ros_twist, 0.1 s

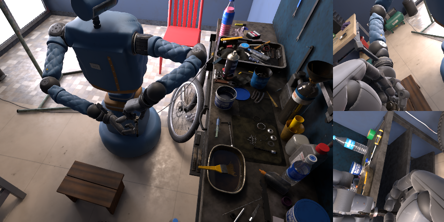R 506 312 87, -42 91 3, 81 39 -44, 0, tips 17 36 108, 24 52 109, 6 45 63, -14 43 56. L 505 309 140, -1 0 -100, -2 100 0, 24, tips 17 -27 123, 25 -67 124, 6 -67 124, -13 -40 67. Camera 1057 563 876, -63 -13 -76, -20 98 0

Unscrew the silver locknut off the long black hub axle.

right_twist: {linear: {x: 0.004, y: 0.000, z: -0.002}, angular: {x: 0.00, y: 0.00, z: 0.00}}
right_gripper: {position: 0.000}
right_thumb: {thumb_x: 0.000, thumb_y: 0.000, thumb_z: 0.000}
right_index: {index_x: 0.000, index_y: 0.000, index_z: 0.000}
right_middle: {middle_x: 0.000, middle_y: 0.000, middle_z: 0.000}
right_ring: {ring_x: 0.000, ring_y: 0.000, ring_z: 0.000}
left_twist: {linear: {x: 0.000, y: 0.000, z: 0.000}, angular: {x: 0.00, y: 0.02, z: -2.02}}
left_gripper: {position: 0.024}
left_thumb: {thumb_x: 0.000, thumb_y: 0.000, thumb_z: 0.000}
left_index: {index_x: 0.000, index_y: 0.000, index_z: 0.000}
left_middle: {middle_x: 0.000, middle_y: 0.000, middle_z: 0.000}
left_ring: {ring_x: 0.000, ring_y: 0.000, ring_z: 0.000}
